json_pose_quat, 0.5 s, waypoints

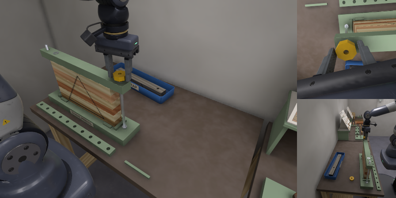R 372 -14 1067, 0 0 -100, -24 97 0, 48. Base. Camera 26 -363 1363, 64 45 -62, 58 -81 2
{"arm": {"position": [0.372, -0.014, 1.067], "rotation": [0.001, -0.122, 0.993, -0.002], "gripper": 0.048}, "base": [0.000, 0.000, 0.000]}

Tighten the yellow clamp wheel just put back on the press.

{"arm": {"position": [0.371, -0.014, 1.067], "rotation": [-0.001, -0.615, 0.789, -0.005]}}
